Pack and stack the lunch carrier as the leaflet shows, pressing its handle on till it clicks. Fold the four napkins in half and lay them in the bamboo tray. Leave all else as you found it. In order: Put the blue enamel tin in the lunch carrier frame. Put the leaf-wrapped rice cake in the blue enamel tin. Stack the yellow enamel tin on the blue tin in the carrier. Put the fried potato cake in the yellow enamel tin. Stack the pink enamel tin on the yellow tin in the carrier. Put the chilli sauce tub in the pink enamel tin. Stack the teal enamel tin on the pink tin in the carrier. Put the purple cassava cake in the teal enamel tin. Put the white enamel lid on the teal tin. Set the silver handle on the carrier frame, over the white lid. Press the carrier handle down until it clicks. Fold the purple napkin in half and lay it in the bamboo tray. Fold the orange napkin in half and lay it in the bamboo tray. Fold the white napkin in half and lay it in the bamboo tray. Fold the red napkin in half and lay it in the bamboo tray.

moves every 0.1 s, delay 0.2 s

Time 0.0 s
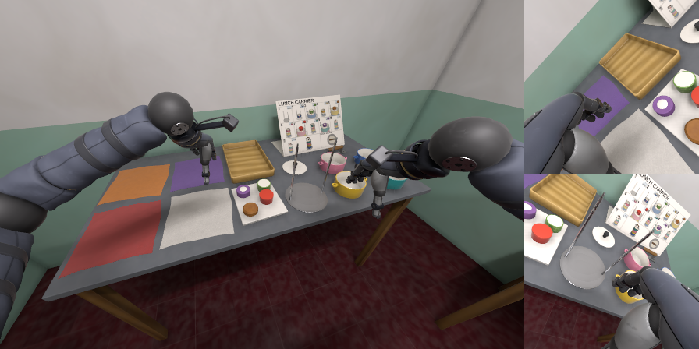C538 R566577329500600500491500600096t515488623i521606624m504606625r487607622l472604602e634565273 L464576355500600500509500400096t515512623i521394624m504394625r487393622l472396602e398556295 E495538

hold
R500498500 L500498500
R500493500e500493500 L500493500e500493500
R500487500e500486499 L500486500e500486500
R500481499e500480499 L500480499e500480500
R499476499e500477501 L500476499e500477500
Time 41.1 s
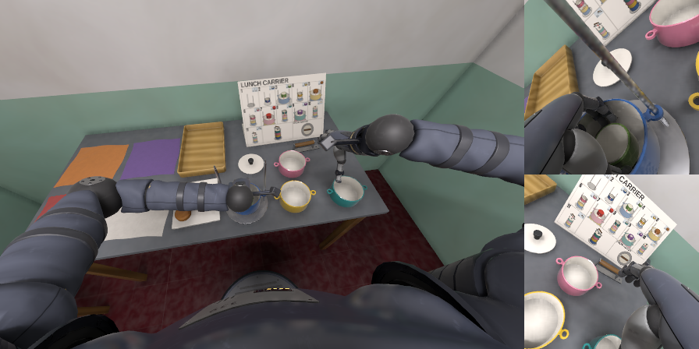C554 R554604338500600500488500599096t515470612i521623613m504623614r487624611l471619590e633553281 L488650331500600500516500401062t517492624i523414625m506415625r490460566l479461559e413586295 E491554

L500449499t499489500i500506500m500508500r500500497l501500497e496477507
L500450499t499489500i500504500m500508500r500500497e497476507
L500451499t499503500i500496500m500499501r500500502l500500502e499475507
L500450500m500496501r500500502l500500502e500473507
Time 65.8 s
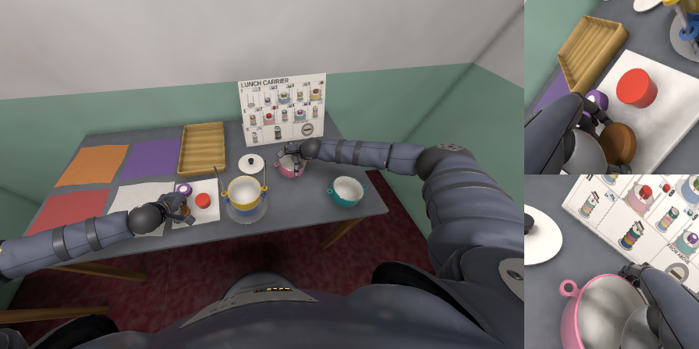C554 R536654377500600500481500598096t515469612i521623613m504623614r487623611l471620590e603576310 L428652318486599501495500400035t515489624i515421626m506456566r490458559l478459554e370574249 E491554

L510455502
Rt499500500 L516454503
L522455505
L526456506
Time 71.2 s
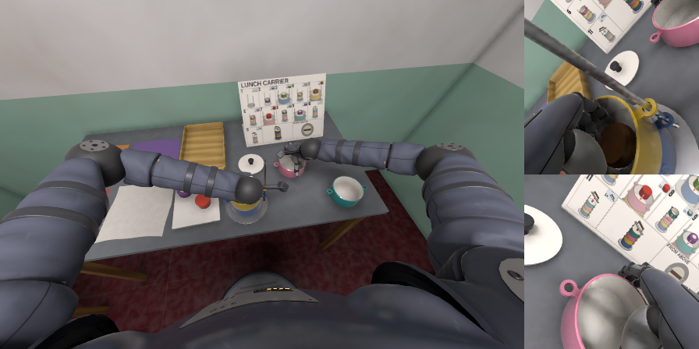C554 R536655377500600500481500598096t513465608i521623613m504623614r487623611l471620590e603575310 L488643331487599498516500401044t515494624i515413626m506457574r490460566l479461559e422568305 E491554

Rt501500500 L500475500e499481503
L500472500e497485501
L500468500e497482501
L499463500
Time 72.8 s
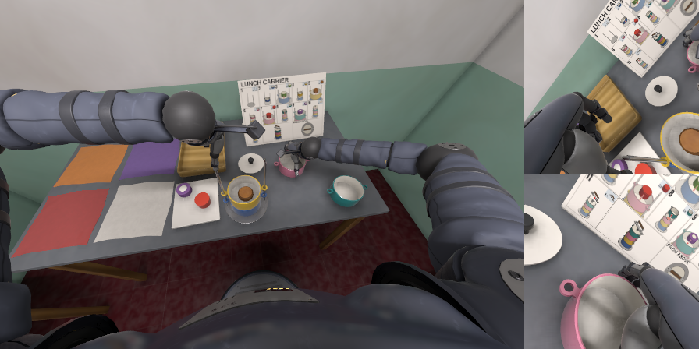C554 R536654377500600500481500598096t514465607i521623613m504623614r487623611l471620590e603575310 L470590331486599500500500400047t515496624i515410626m506457574r490460566l478461560e397539293 E491554

L469521499500516500500
L479530499500517500500
L484534499500518500500
Rt500500499 L485535499500517500500
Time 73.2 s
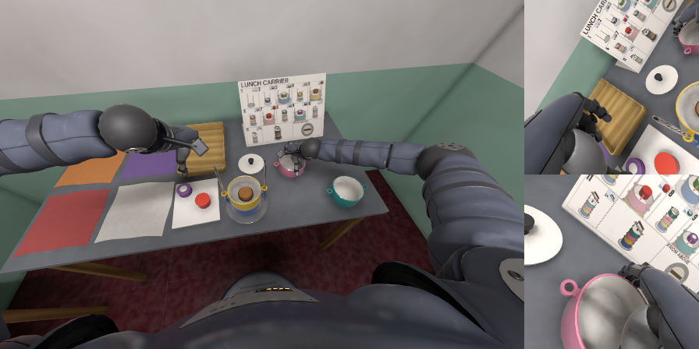C554 R536654377500600500481500598096t513465608i521623613m504623614r487623611l471620590e603575311 L453596331486599503477500403049t515497624i515409626m506457574r490460566l478461560e378545274 E491554

L487539499500515500500
L490545499500512500500e494514488
L494548500
L498548501500502499500
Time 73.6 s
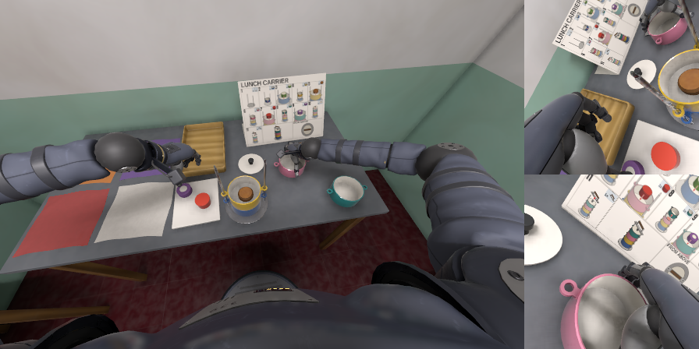C554 R536654377500600500481500598096t514464607i521623613m504623614r487623611l471620590e603575311 L446614330487599506451500413050t515498624i515409626m506457574r490460566l478461560e372554263 E491554

L501547500
L501544500501500500500
L500537499
L500531499
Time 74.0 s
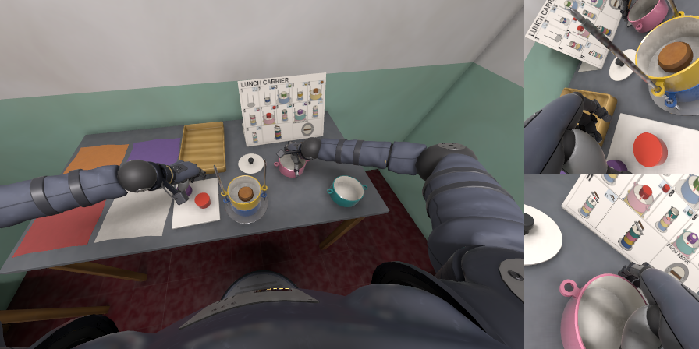C554 R536654377500600500481500598096t514464606i521623613m504623614r487623611l471620590e603575310 L445635330488599507448500415050t515498624i515409626m506457574r490460566l478461560e374563264 E491554

L500525500
L500521500e504508503
L500519500
L500518500
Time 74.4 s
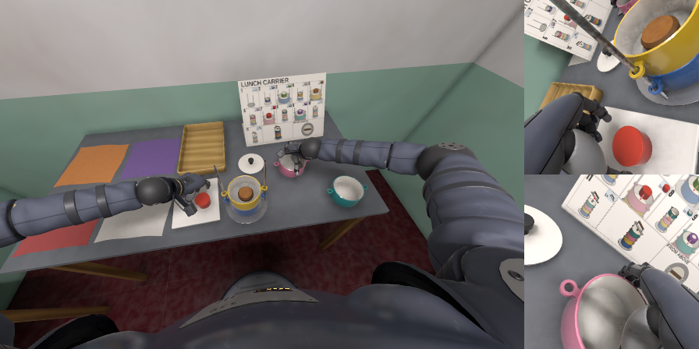C554 R536654377500600500481500598096t514464606i521623613m504623614r487623611l471620590e603575311 L445648330488599507448500414050t515498624i515409626m506457574r490460566l478461560e375569265 E491554

L500514500
Rt501500500 L500509501
L500505500
hold
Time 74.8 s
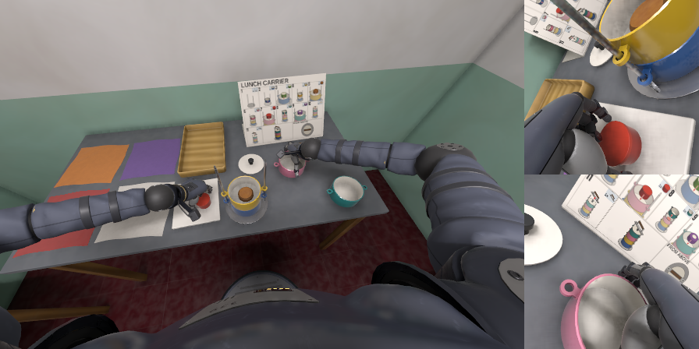C554 R536655377500600500481500598096t514464606i521623613m504623614r487623611l471620590e603575311 L445655330488599507448500414050t515498624i515409626m506457574r490460566l478461560e377573266 E491554

L500500500
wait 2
Rt499500500
Rt500501501i500498501m500499501l500499501
Rt501507506i500489507m500490507r500492506l501491508
Rt501512510i500487509m500487509r500489508l501489510
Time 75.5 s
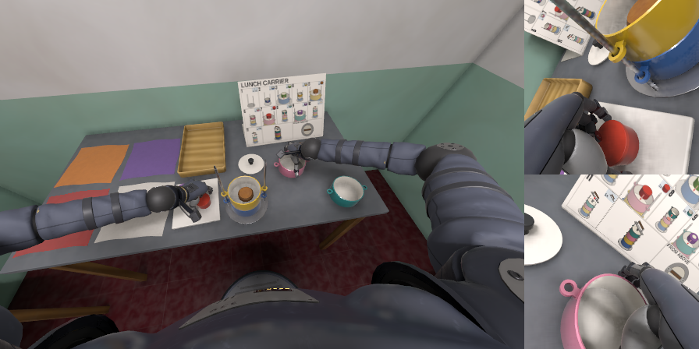C554 R536655377500600500481500598096t514464606i521623614m504623615r487623611l471619590e603575311 L445656330488599507448500414050t515498624i515409626m506457574r490460566l478461560e377573266 E491554

Rt501512510i500487508m500487508r500488508l501489509
Rt500512508i500499500m500494503r500489506l500496503
Rt500501501i500491504m500499500l500494504
Rt500502500i500488505m500498500r500495502
